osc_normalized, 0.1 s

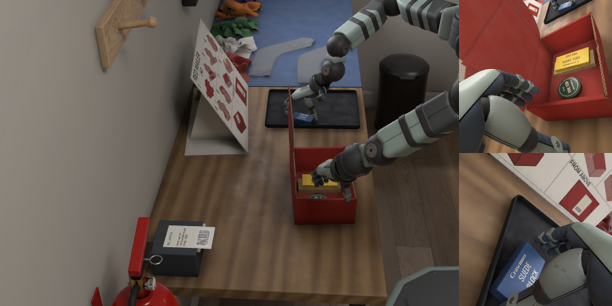R 513 -363 26, 0 0 -100, 89 -45 0, 81, tips 12 -10 103, 18 88 105, 4 89 105, -10 89 102. L 465 179 150, -10 -16 -98, -57 82 -7, 69, tips 12 2 105, 17 -80 106, 3 -80 105, -10 -81 102. Base. Camera 634 1405 1105, 5 -82 -57, -100 -3 -5

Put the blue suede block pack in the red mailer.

[0.004, 0.003, -0.020, 0.000, 0.000, 0.000, -0.89, 0.000, 0.008, 0.000, 0.000, 0.000, 0.000, 0.000, 0.000, 0.000, 0.000, 0.000, 0.000, 0.000, 0.000, 0.000, 0.000, 0.000, 0.000, -0.72, 0.000, 0.000, 0.000, 0.000, 0.000, 0.000, 0.000, 0.000, 0.000, 0.000, 0.000, 0.000, 0.000, 0.000, 0.000]
